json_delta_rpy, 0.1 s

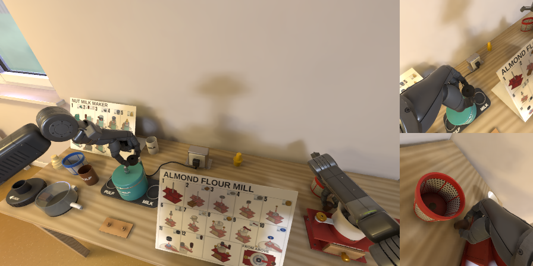R 536 -414 42, -15 0 -99, -1 -100 1, 13, tips 15 27 124, 15 64 125, 6 45 63, -10 42 57, -22 41 51. L 387 331 284, -7 -25 -97, -97 26 1, 18, tips 15 -24 124, 15 -69 126, 7 -45 63, -10 -43 56, -22 -42 51. Base. Camera 79 22 694, 75 19 -63, 24 -97 0

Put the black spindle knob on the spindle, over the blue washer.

{"right": {"position": {"x": -0.6, "y": 0.2, "z": 9.6}, "grip": 0.00}, "left": {"position": {"x": 7.5, "y": -9.7, "z": 3.6}, "rotation": {"roll": -0.6, "pitch": 0.2, "yaw": 0.5}, "grip": 0.03}}
